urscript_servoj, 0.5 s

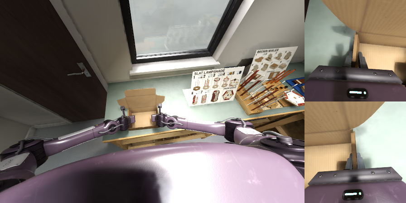R joints 26 35 -79 92 1 -57 82, 453 -100 25, 53 -1 -85, -2 -100 0, 9. L joints 34 42 -86 97 -6 -54 92, 457 126 46, 54 -2 -84, -1 -100 1, 18. Torso joints 912. Base. Head -8 58. Camera 123 -8 788, 52 -7 -85, -14 -99 0
servoj([0.4500, 0.6131, -1.3824, 1.6000, 0.0148, -0.9897, 1.4254]) # right
rq_move(234) # right
servoj([0.5893, 0.7350, -1.4968, 1.6936, -0.1066, -0.9401, 1.5973]) # left
rq_move(214) # left
set_torso([0.912])
set_base([0.000, 0.000, 0.0000])
set_head([-0.1396, 1.0133])

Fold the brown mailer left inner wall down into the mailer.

servoj([0.4581, 0.6179, -1.4065, 1.6030, 0.0407, -0.9788, 1.4126]) # right
rq_move(255) # right
servoj([0.5942, 0.6839, -1.5171, 1.6474, -0.0885, -0.9570, 1.5942]) # left
rq_move(179) # left
set_base([0.000, 0.000, -0.0001])
